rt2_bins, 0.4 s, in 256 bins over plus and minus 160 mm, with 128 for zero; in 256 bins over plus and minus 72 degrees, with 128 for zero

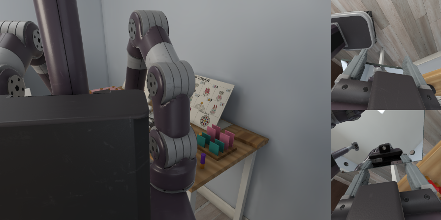R 329 -82 121, 2 7 -100, 96 -27 0, 80. L 392 137 124, -2 -8 -100, 96 -27 0, 80. Base. Camera -387 -88 600, 90 -16 -40, -17 -99 1

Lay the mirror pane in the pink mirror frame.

0 128 128 128 128 128 128 38 128 128 128 128 128 128 38 132 129 128
